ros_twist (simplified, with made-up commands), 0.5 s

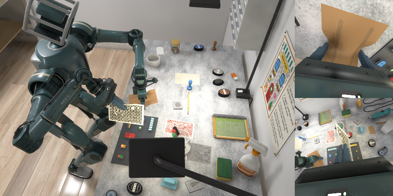R 434 -299 304, 70 0 -71, 0 -100 0, 0. L 441 0 12, 1 0 -100, 33 -94 0, 92. Base. Camera 663 -948 1086, -13 67 -73, 98 18 -2

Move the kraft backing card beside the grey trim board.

right_twist: {linear: {x: 0.000, y: 0.000, z: 0.000}, angular: {x: 0.00, y: 0.00, z: 0.00}}
right_gripper: {position: 0.000}
left_twist: {linear: {x: -0.056, y: -0.028, z: 0.000}, angular: {x: 0.01, y: 0.00, z: -0.59}}
left_gripper: {position: 0.092}
cmd_vel: {linear: {x: 0.000, y: 0.000}, angular: {z: 0.000}}
